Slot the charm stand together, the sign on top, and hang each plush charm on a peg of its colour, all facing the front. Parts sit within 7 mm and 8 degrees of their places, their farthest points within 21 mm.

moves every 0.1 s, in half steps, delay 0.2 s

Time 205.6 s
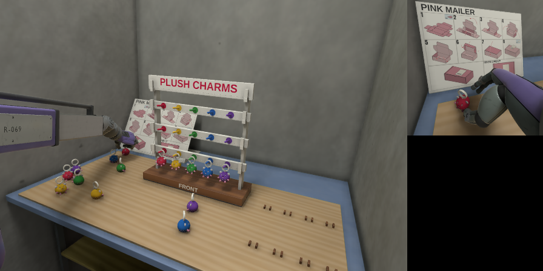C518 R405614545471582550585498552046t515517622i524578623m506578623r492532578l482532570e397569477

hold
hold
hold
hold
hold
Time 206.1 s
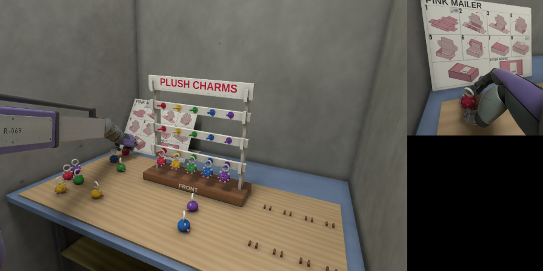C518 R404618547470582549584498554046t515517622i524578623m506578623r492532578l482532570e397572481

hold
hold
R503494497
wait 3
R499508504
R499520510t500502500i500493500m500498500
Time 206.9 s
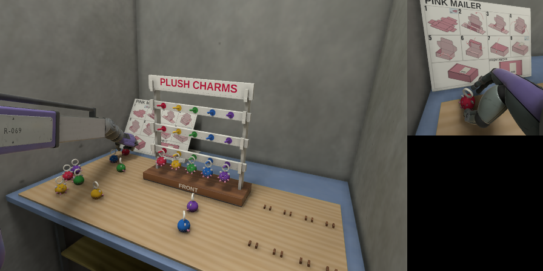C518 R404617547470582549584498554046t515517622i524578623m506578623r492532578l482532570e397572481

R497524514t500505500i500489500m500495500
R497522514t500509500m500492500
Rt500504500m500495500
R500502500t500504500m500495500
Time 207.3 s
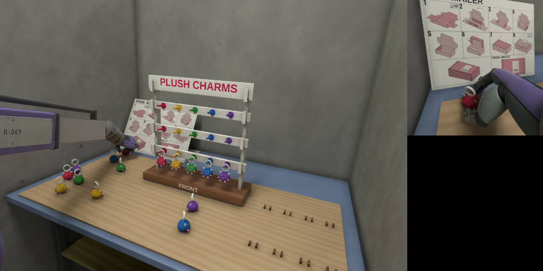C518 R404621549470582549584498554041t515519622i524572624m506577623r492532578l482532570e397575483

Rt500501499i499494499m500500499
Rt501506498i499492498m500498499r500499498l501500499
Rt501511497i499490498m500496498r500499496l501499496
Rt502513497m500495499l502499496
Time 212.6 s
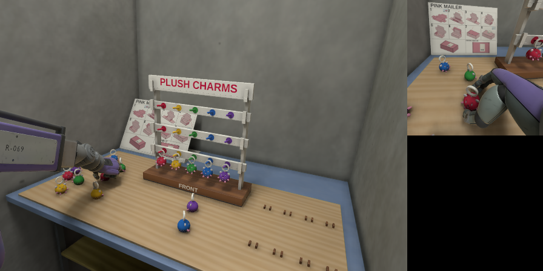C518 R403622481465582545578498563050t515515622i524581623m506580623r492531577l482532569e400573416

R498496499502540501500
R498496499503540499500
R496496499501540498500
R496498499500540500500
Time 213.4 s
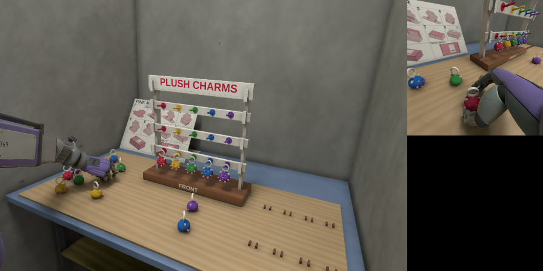C518 R402622481497582557600498508051t515515622i524581623m506580623r492531578l482533570e379573424

R498498499499538502500
R498498499499538502500
R497500501500540500500
R497500501500538500500
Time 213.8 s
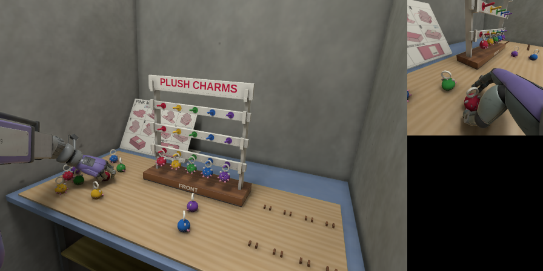C518 R402622481513582556598498480051t515515622i524581623m506580623r492531578l482533570e372574432

R497500501500538500500
R498498499498538499500
R497498501498536499500
R499498502500528500500
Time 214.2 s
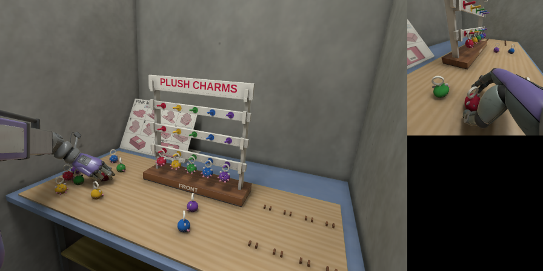C518 R402622481528582550588498453051t515515622i524581623m506580623r492531578l482533570e367575443

R500500500500520500500
R501498498499516504500
R501498498496514505500
R500498500493518508500
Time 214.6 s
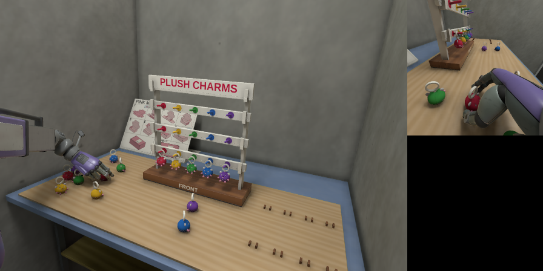C518 R402622481536582545580498440051t515515622i524581623m506580623r492531578l482533570e365575449

R499498502490524511500
R499498502489528513500
R500498500491526514500
R502498501492520510500
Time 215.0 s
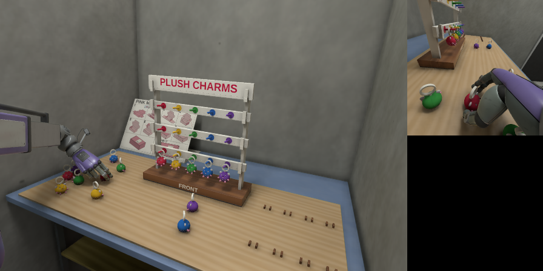C518 R402622481536587535570499429051t515515622i524581623m506580623r492531578l482533570e366573456

R503498499494514506500
R501498498496508505500
hold
hold
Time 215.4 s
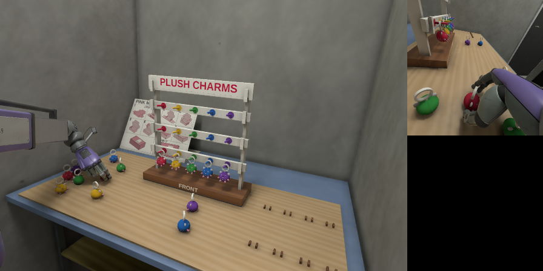C518 R402622481535590525560499420051t515515622i524581623m506580623r492531578l482533570e369571464

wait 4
R501500498
hold
hold
hold
R500500500502498501500
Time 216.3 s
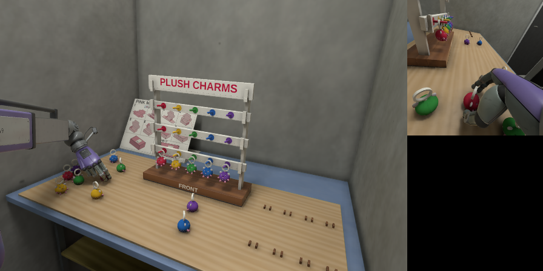C518 R402622481534591525559500419051t515515622i524581623m506580623r492531578l482533570e369571465

R500504500502496501500t500502500m500498500
R500504500500494500500t500505500i500496500m500495500
R500502500500494500500t500508500i500492500m500491500
R500500500t500510500i500490500m500490500
Ri500494500m500495500
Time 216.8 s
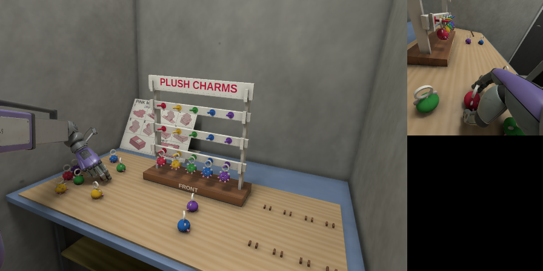C518 R401623481533591526561500421048t515516622i524580623m506579623r492531578l482533570e369572464

Rt500505500i500494500m500495500
Rt500500499i499498500m500498499r500500499
Rt500505498i499495499m500495498r500499497l501499498
Rt501510497i499494499m500494498r500499496l501499496
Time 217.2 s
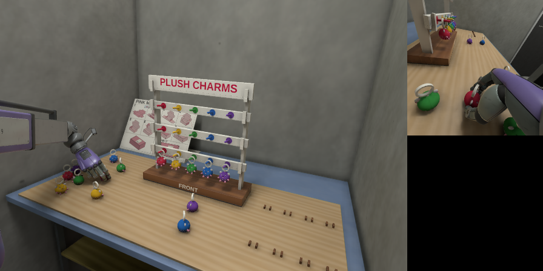C518 R401623481533591527562500422033t515523623i524571623m506571623r492531578l482533570e369572464

Rt501511497r500499496l502499496
Rt501513497i500494499m500494499r500499496l502499496
Rr500499496l502500496
Ri499493499m499493498r500499496l501499496
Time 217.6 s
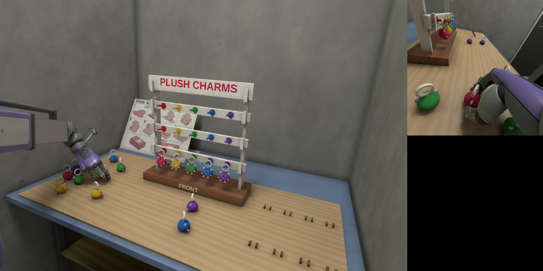C518 R401623481533591527562500422031t515523622i524570623m507570623r492530574l483531566e369572464

R501496498r500499496l501499496
R501484498r500499496l500499496
R506468496500498500500
R526450492500492500500r500499496l500500498
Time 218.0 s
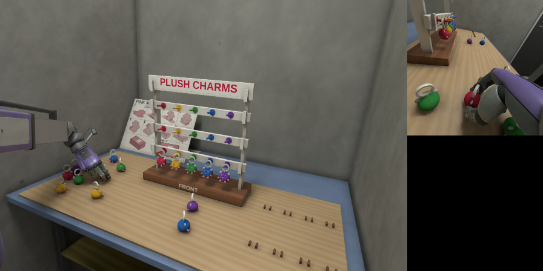C518 R401622482533591527562500422031t515523622i524569623m506569623r492529570l484530561e369571464

R549438488500486500500r500499496l500501498
R567434483500482500500
R577436481497480501500t500512497r500500497
R582436478497478501500
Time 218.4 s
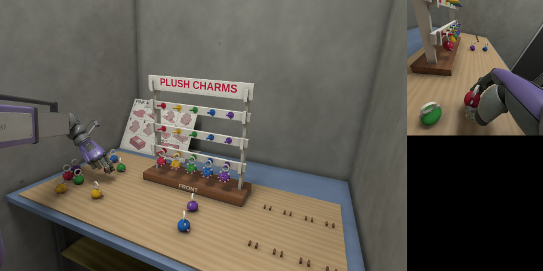C518 R410611480530591529569500428031t515523622i524569623m506569623r492528566l483531557e376561458

R582438478499476502500
R584436479500476500500r500501498
R581436480498478499500
R581436480498478499500
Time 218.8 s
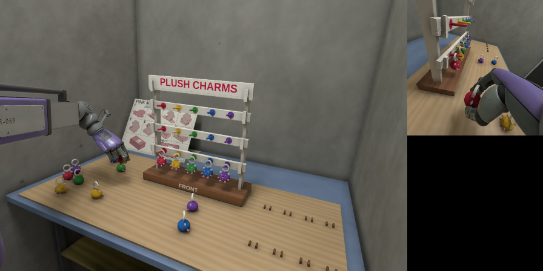C518 R425599476524592532579501439031t515523622i524569623m506569623r492528565l483531557e388551451

R582436478500478500500
R582438478500478500500
R579440481500478500500
R568452492500482500500
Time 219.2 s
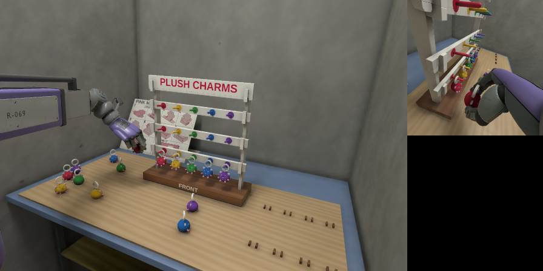C518 R442586472517592534588501453031t515523622i524569623m506569623r492529565l483531557e403540441

R556466503500486500500
R539484516
R524498521
R512502515
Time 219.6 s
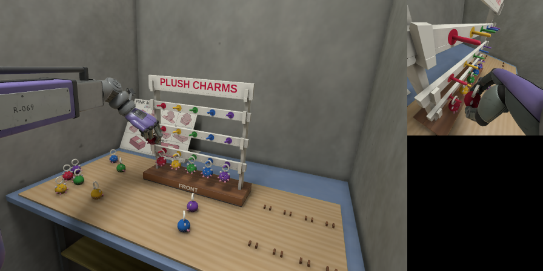C518 R455577471512593535593501465031t515523622i524569623m506569623r492529565l483531557e416531435

hold
hold
hold
hold
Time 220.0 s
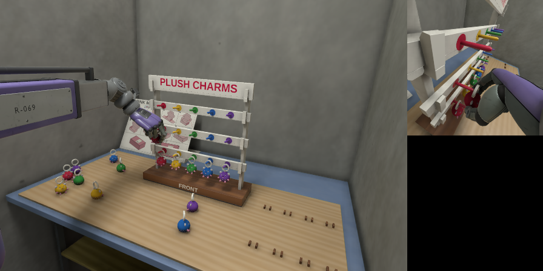C518 R457578474513593536593501464031t515523622i524569623m506569623r492529565l483531557e419531438

R506502508498494499500
R512506521498490499500
R514508526498490499500
R514508526499492497500
R512510519
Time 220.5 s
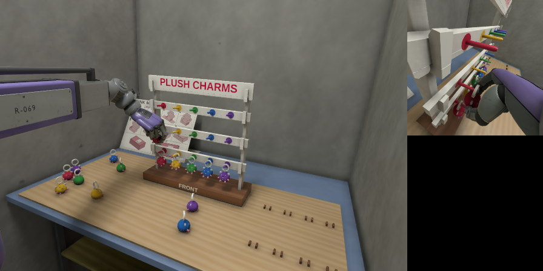C518 R459579477511593535595500469031t515523622i524569623m506569623r492529565l483531557e420532441

R509508512t500509498i500495499m500496499
R503504503t500503500i500498500m500499500
Rt500499500i500501500m500501500r499500500
R501500498r499500500
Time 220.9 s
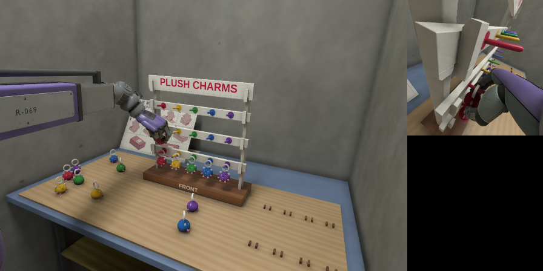C518 R461581481512593535596499471031t515523622i524569623m506569623r492529565l483531557e422534444

Rt500499500i500501500m500501500r501500500
Rt500499500i500501500m500501500r501500500
hold
hold
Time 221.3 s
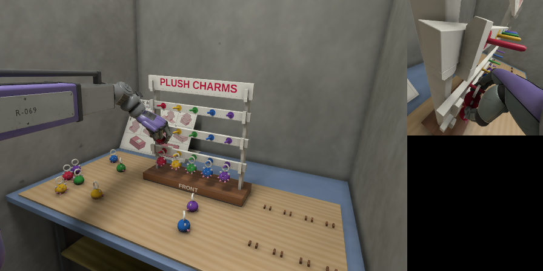C518 R460581481512593535596499471034t515521622i524571623m506571623r493529565l483531557e422535444

Ri500502500m500501500r499500502l500500502
Rt500501500r499500503l500499505
Ri500502500m500502500r499501509l500499507
Rt500499500i500502500m500503500l499501508
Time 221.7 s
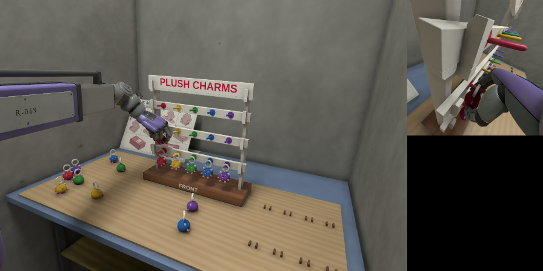C518 R460581481512593535596499471036t515521622i524572623m506571623r493529566l483531557e422535444

Rt500499500r499502506l500501505
Rr499502504
Rr500501503l500501502
Rl500501502
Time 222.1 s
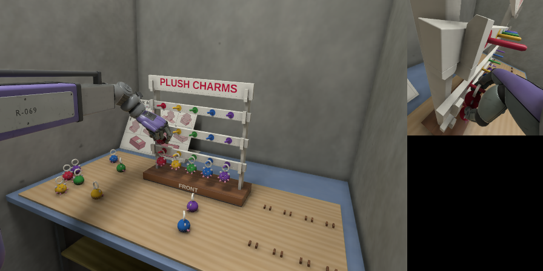C518 R460581481512593535596499471038t515521622i524574623m506574623r492530574l482531566e422535444

Rl500501505
Rr500500501
Rt500499500i500501500m500501500l500500502
Rl500500501
hold
Rt500499500
hold
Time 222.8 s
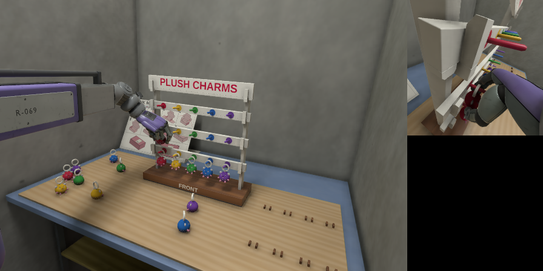C518 R460581481512593535596499471041t515519622i524576623m506576623r492531579l482532570e422535444

hold
Rt500499500i500501500m500501500
Rt500498500i500502500m500502500
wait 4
R495498483t500499500i500501500m500501500
R486498467
R471500450497496501500
R454504437496490501500
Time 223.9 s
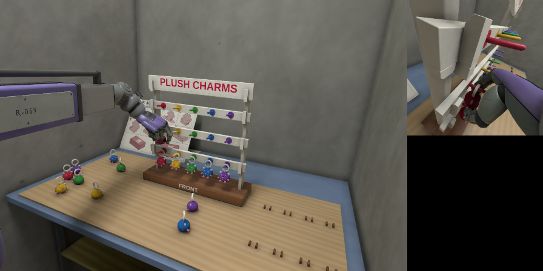C518 R460581480512593535596499471045t515518622i524578623m506578623r492531579l482532570e421535443

R429512443490480499500
R409518457484472498500
R401520469481468500500
R402520472481466500500
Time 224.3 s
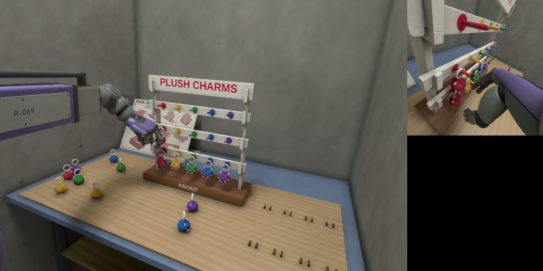C518 R450583469509594532598498479046t515517622i524578623m506578623r492531579l482532570e413535431

R400522471484466498500
R400524471484466498500
R402526472483464500500
R403524474485464501500
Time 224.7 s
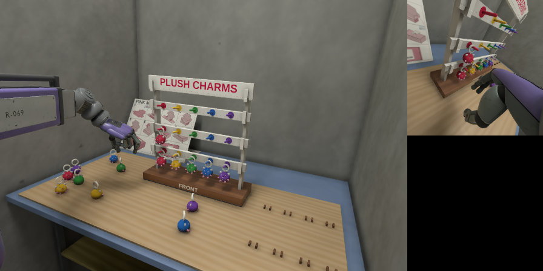C518 R426588462504598520600494506046t515517622i524578623m506578623r492531579l482532570e394539421

R404526477487464500500
R404528479487464500500
R407528482487464500500
R409530483489464500500
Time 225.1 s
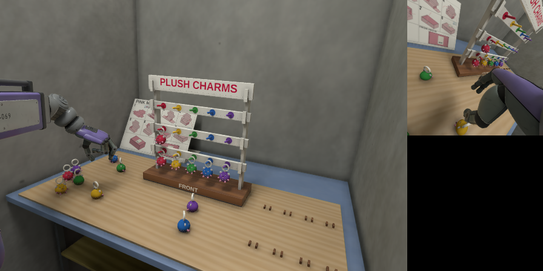C518 R405594457502599510594495533046t515517622i524578623m506578623r492531579l482532570e380543414

R412532486491464501500
R414534491492462504500
R418536497494462504500
R427538502499462504500
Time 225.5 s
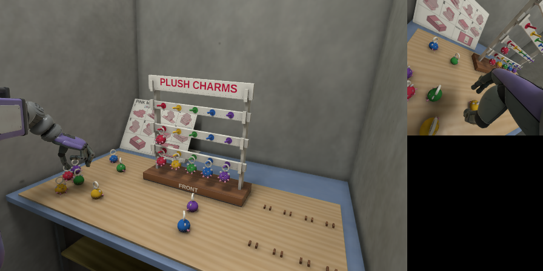C518 R385601453501600503583498556046t515517622i524578623m506578623r492531579l482532570e369547409

R448542503502470505500
R470542502502478505500
R492538499503488503500
R503532497
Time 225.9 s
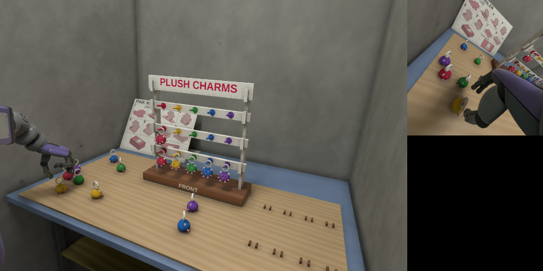C518 R372609454499600501568500573046t515517622i524578623m506578623r492531579l482532570e364552407

R506520496
hold
hold
hold
